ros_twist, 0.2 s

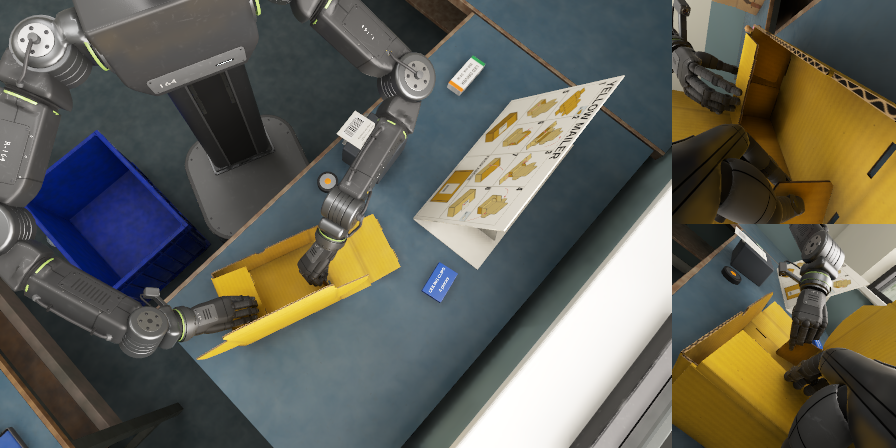R 550 -140 82, 7 15 -99, 2 99 16, 81, tips 12 -11 103, 18 89 104, 3 91 105, -10 90 102, -24 88 86. L 562 58 46, 52 2 -85, -9 100 -3, 0, tips 13 -30 104, 15 -40 105, 5 -38 53, -9 -36 47, -18 -35 43. Base. Camera 704 26 1045, -24 11 -96, 41 91 1

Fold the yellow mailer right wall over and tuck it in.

right_twist: {linear: {x: -0.001, y: 0.002, z: -0.002}, angular: {x: 0.02, y: -0.03, z: 0.00}}
right_gripper: {position: 0.081}
right_thumb: {thumb_x: 0.000, thumb_y: 0.020, thumb_z: 0.003}
right_index: {index_x: 0.000, index_y: -0.010, index_z: 0.002}
right_middle: {middle_x: 0.001, middle_y: -0.011, middle_z: -0.002}
right_ring: {ring_x: 0.000, ring_y: -0.005, ring_z: 0.000}
right_little: {little_x: 0.000, little_y: 0.000, little_z: 0.000}
left_twist: {linear: {x: 0.000, y: 0.000, z: 0.000}, angular: {x: 0.00, y: 0.00, z: 0.00}}
left_gripper: {position: 0.000}
left_thumb: {thumb_x: 0.004, thumb_y: -0.013, thumb_z: -0.013}
left_index: {index_x: 0.005, index_y: 0.010, index_z: -0.012}
left_middle: {middle_x: 0.000, middle_y: 0.000, middle_z: 0.000}
left_ring: {ring_x: 0.000, ring_y: 0.000, ring_z: 0.000}
left_little: {little_x: 0.000, little_y: 0.000, little_z: 0.000}
cmd_vel: {linear: {x: 0.000, y: 0.000}, angular: {z: 0.00}}
